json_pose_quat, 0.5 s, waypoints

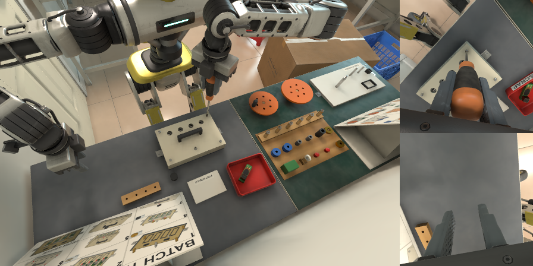R 291 -391 912, 0 0 -100, -100 8 0, 32. L 282 25 1003, 1 0 -100, 89 45 0, 29. Base. Camera 607 -212 1451, -40 26 -88, 48 88 5
{"right": {"position": [0.291, -0.391, 0.912], "rotation": [0.001, 0.677, -0.736, 0.001], "gripper": 0.032}, "left": {"position": [0.282, 0.025, 1.003], "rotation": [0.003, 0.522, 0.853, 0.001], "gripper": 0.029}, "base": [0.000, 0.000, 0.000]}

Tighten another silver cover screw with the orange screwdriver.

{"left": {"position": [0.283, 0.026, 1.008], "rotation": [0.003, 0.192, 0.981, 0.001], "gripper": 0.001}}
